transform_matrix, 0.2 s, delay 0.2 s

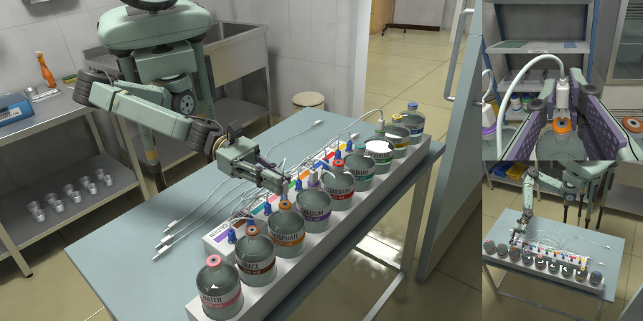R 922 110 246, 90 42 -9, 42 -91 0, 14. Base. Camera 1464 -99 666, -82 21 -53, 31 94 -12
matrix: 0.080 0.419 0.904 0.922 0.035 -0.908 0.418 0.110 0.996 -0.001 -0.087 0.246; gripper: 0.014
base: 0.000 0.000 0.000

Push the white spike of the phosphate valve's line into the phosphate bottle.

matrix: 0.079 0.420 0.904 0.921 0.043 -0.908 0.418 0.110 0.996 0.006 -0.089 0.235; gripper: 0.000
